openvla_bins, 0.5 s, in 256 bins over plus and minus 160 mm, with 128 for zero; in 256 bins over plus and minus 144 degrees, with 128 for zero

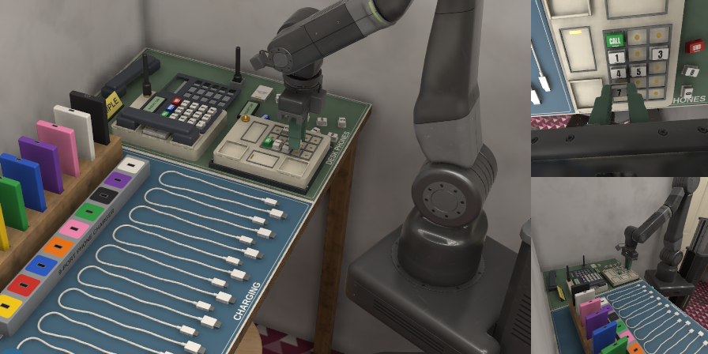R 60 -72 1608, -4 78 63, 38 -57 73, 18. Base. Camera 1013, 3 -78 -63

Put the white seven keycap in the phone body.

127 133 132 128 128 128 35 128 128 128
